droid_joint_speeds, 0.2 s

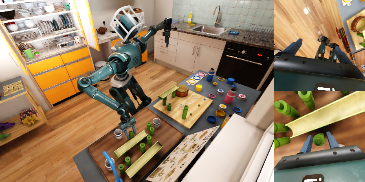R joints 89 110 -120 111 -120 44 -132, 290 -567 50, 32 -20 -93, -54 -84 -1, 48. L joints 145 80 -109 119 -63 116 -116, 302 359 388, 1 0 -100, 34 -94 1, 110. Torso joints 365. Base. Camera 596 -1062 896, -34 71 -62, 92 39 -6

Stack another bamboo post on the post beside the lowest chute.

[0.00, 0.00, 0.00, 0.00, -0.01, -0.01, 0.01, 0.78, 0.00, 0.00, 0.00, 0.00, 0.00, 0.00, 0.00, 0.00, 0.000, 0.000, 0.000, 0.00]
